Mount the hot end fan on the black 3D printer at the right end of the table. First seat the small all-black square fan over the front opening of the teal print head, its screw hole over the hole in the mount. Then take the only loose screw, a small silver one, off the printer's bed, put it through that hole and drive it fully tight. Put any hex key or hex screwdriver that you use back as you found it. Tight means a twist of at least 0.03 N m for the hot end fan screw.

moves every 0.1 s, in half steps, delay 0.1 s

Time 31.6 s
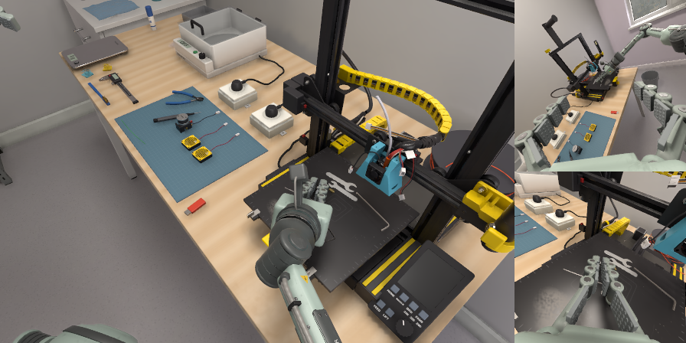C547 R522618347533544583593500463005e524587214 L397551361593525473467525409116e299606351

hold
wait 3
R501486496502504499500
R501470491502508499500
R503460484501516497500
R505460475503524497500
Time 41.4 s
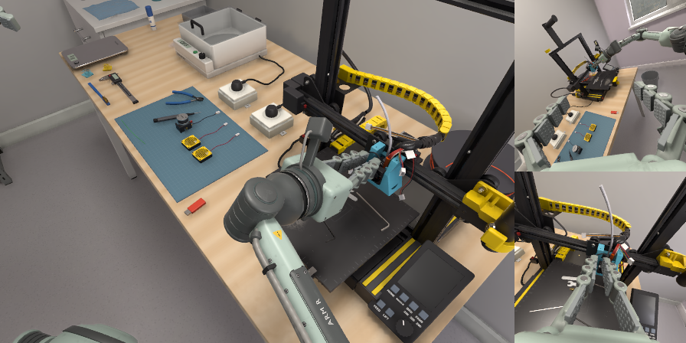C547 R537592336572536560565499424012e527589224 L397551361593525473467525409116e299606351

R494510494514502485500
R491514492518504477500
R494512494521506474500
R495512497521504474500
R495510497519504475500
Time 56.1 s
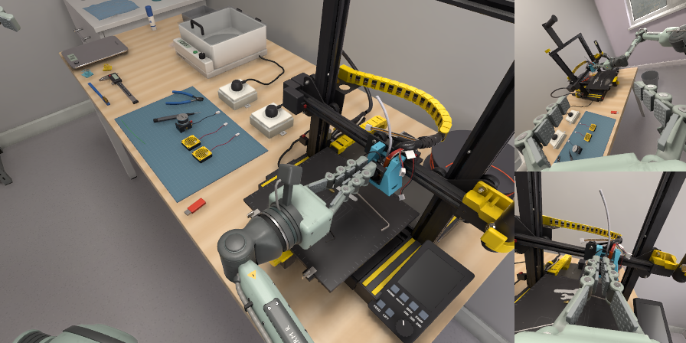C547 R536594336580500560560500420005e527591223 L397551361593525473467525409116e299606351

R505500503
hold
hold
hold
hold
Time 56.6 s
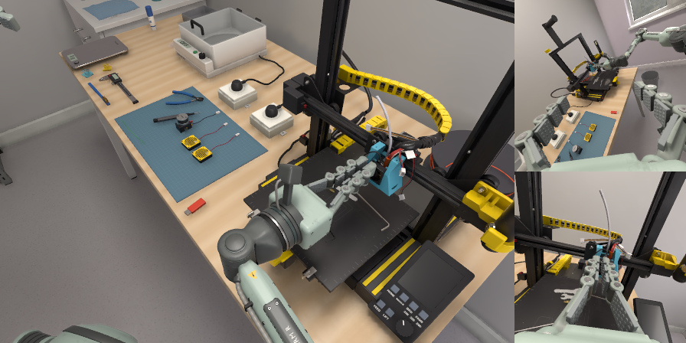C547 R536594336580500560560500420005e527591223 L397551361593525473467525409116e299606351

hold
R503502501
hold
R500500500
R499500498
hold
R500500500
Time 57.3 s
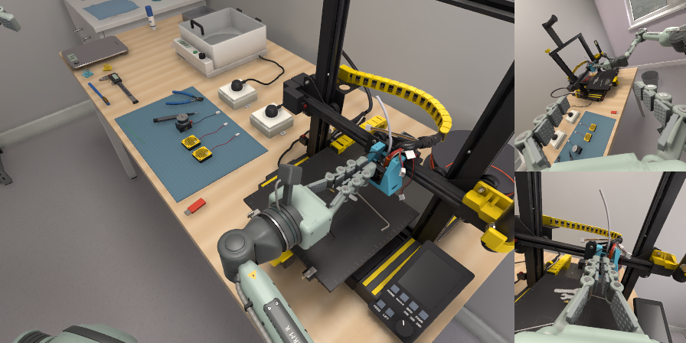C547 R536594335580500560560500420005e527591223 L397551361593525473467525409116e299606351

hold
R503500501
R503500501
R503500501
R503500503
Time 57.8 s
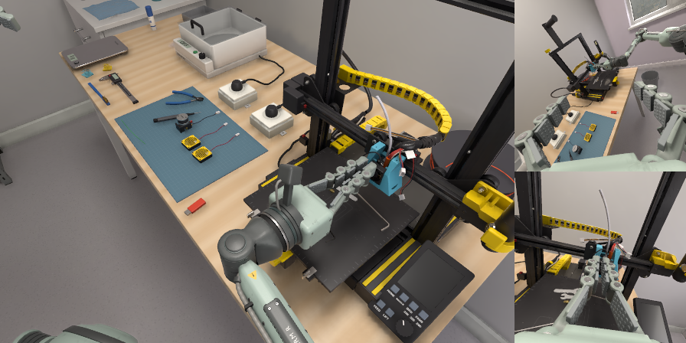C547 R536594336580500560560500420005e527591223 L397551361593525473467525409116e299606351

R505500503
hold
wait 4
R503500503
hold
hold
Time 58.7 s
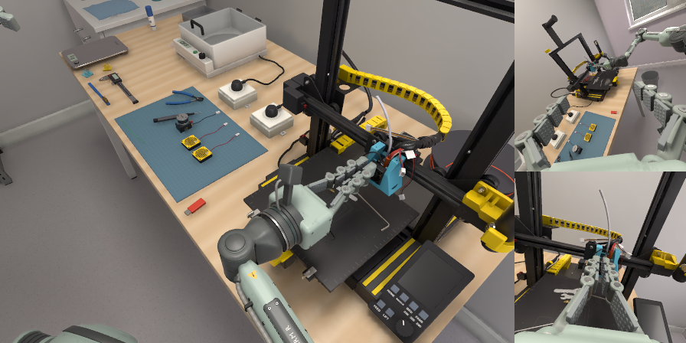C547 R536594336580500560560500420005e527591223 L397551361593525473467525409116e299606351

R502498499
hold
R498500501
R500500500
hold
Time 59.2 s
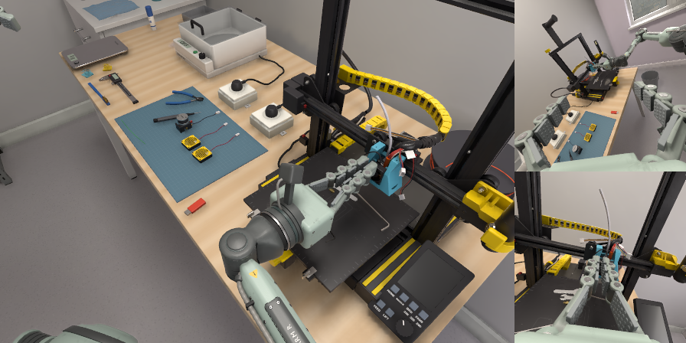C547 R537594336580500560560500420005e527591223 L397551361593525473467525409116e299606351

hold
hold
hold
hold
hold
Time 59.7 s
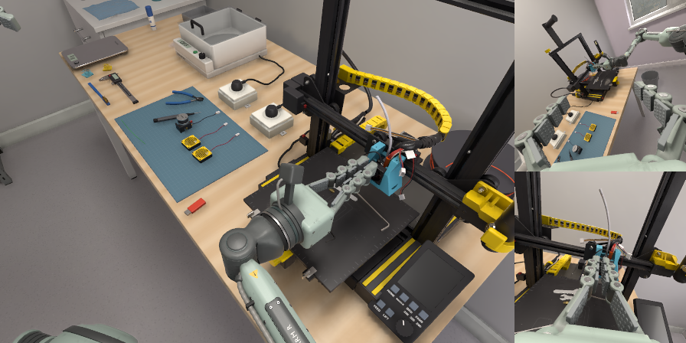C547 R537594336580500560560500420005e527591223 L397551361593525473467525409116e299606351

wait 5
R503500501
hold
R503500501
hold
hold
hold
R503500503519500515500
R503500503541500531500
R503500503563500547500
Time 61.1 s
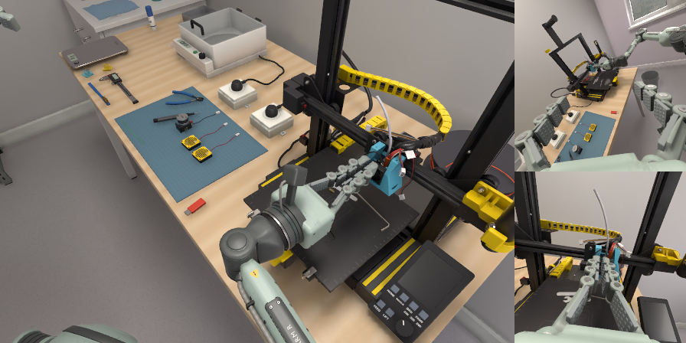C547 R537594336580500560559518421004e527591223 L397551361593525473467525409116e299606351

R503500503580500558500
R503500503586500565500
R503500503589500566500
R503500503589500568500
R503500503589500568500
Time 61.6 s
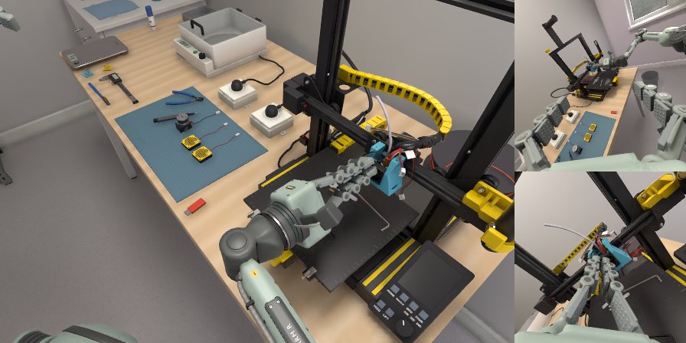C547 R537594336580500560529587461004e527592224 L397551361593525473467525409116e299606351

R503500503590500565500
R503500503590500565500
R503500503589500566500
R503498503589500566500
R503498503590500565500
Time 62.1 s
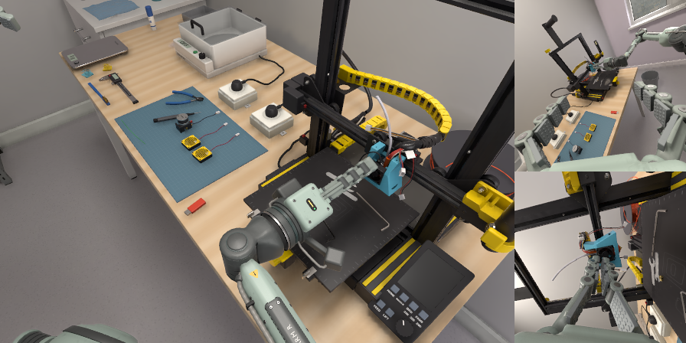C547 R537594336580500560469586540004e527592224 L397551361593525473467525409116e299606351

R503498503590500565500
R503498503591500567500
R503498503591500567500
R505498503589500566500
R505498503585500563500
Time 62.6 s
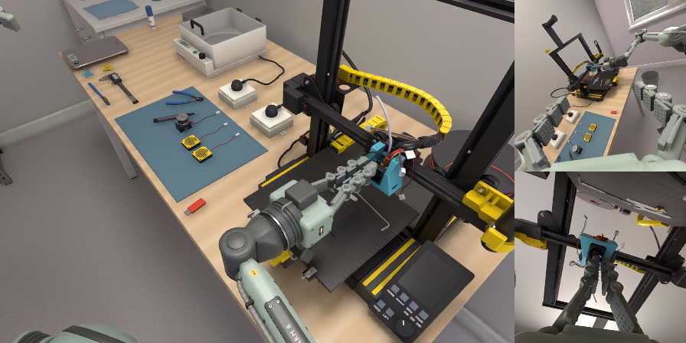C547 R537594336580500560440499580004e527592224 L397551361593525473467525409116e299606351

R505498503572500552500
R505498503552500538500
R505498503530500520500
hold
hold
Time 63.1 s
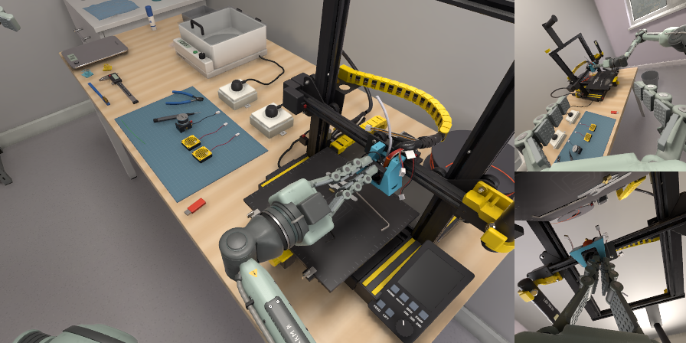C547 R537594336580500560451443566004e527592224 L397551361593525473467525409116e299606351

R503498503500500500510
R503498501500500500507
hold
R500498500
R497498497
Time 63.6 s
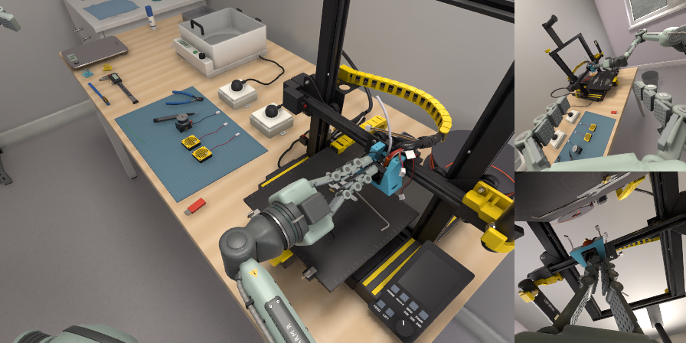C547 R537594336580501560451443566005e527592224 L397551361593525473467525409116e299606351

R494500494497500497500
R494502496483500487500
R497502499464498472500
R498502501442498456500
R500500500425500444500
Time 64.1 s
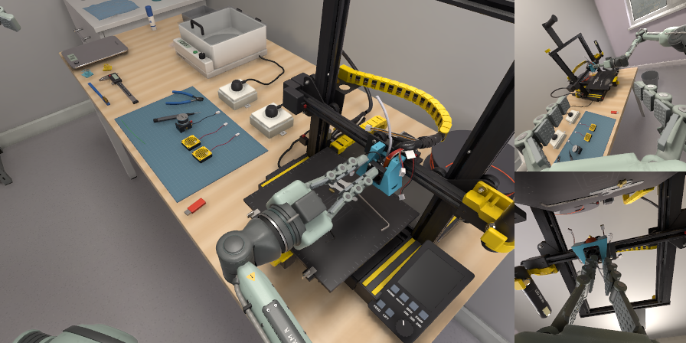C547 R536594335580500560442473577013e527592223 L397551361593525473467525409116e299606351

R500500500417500439500
R500500500415500437500
R500500500414500435500
R500500500416500435500
R500500500416500437500
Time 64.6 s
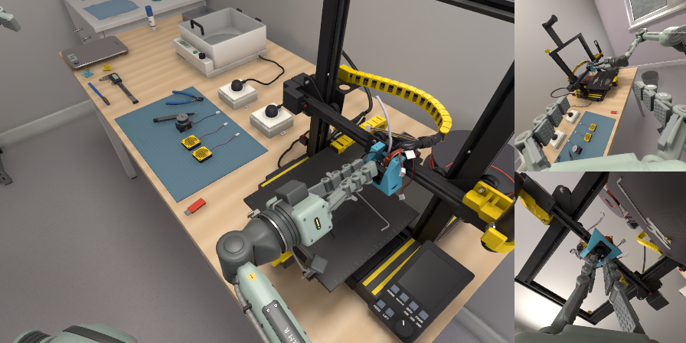C547 R536594335580500560451559565013e527592223 L397551361593525473467525409116e299606351

R500500500416500437500
R500498500415500437500
R500500500415500437500
R500500500416500437500
R500500500416500435500
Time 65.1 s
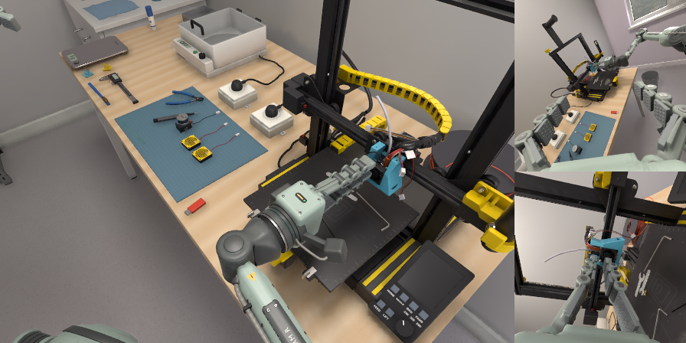C547 R536594335580500560503600495013e527592223 L397551361593525473467525409116e299606351

R500500500414500435500
R500500500415500437500
R500498500416500437500
R500500500416500437500
R500500500415500437500
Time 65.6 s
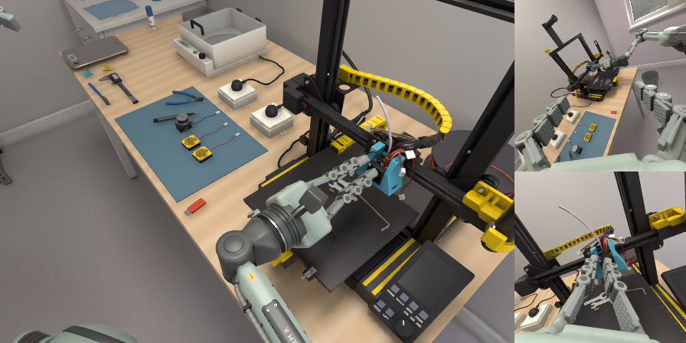C547 R536594335580500560552548430013e527592223 L397551361593525473467525409116e299606351

R500500500415500437487
R498500501416500437500
R498500501416498437500
R500500500415498437500
R500500500417500439500
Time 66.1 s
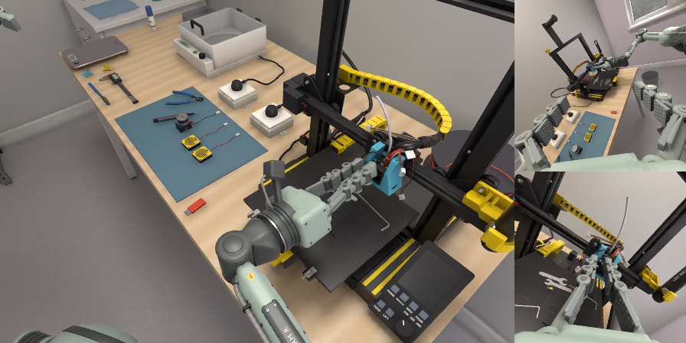C547 R536594335580500560553452430012e527592223 L397551361593525473467525409116e299606351

R500500500433500450500
R500500500452500463500
R500500500475500481500
R500500500492500494500
hold
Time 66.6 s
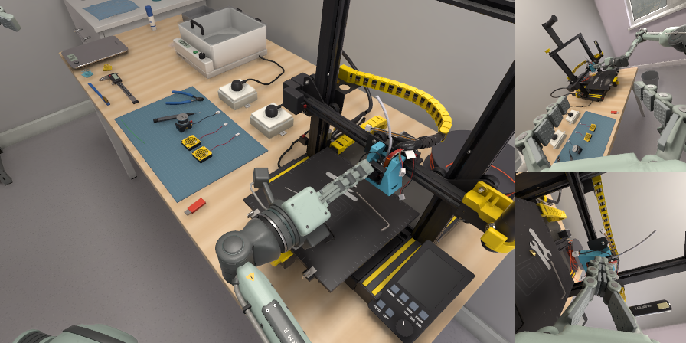C547 R536594335580500560529412462000e527592223 L397551361593525473467525409116e299606351

hold
R503500503
R508500506
R511500507
R509500508503500503500
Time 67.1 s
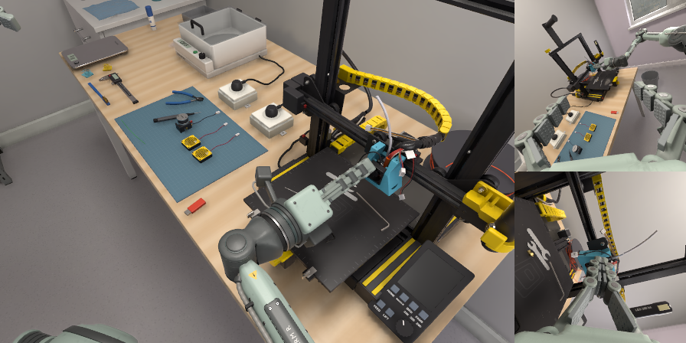C547 R536594336580500560529412462000e527592223 L397551361593525473467525409116e299606351

R511500507517500513500
R511500507536500528500
R511500507560500544500
R509500508577502557500
R509500508583502561500
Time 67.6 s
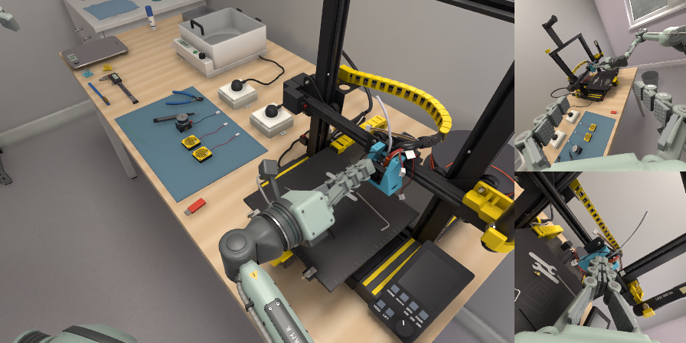C547 R536594336580500560548440436000e527592223 L397551361593525473467525409116e299606351

R509500508585500563500
R511502507588500564500
R511502507586500565500
R509500508585500563500
R509500508585500563500
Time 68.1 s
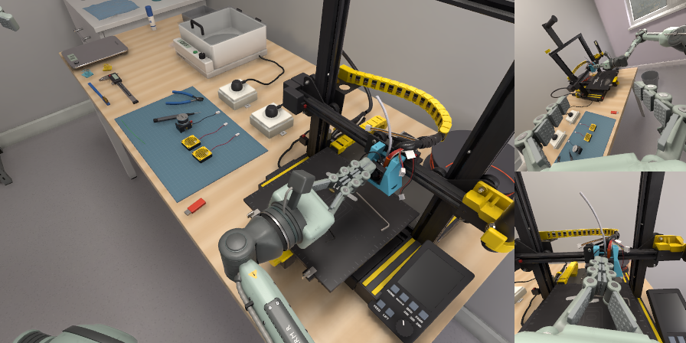C547 R536594336580500560556535425000e527592224 L397551361593525473467525409116e299606351

R509500508586500565500
R509500508586500565500
R509500508588500564500
R509500508587500562500
R509500508585500563500
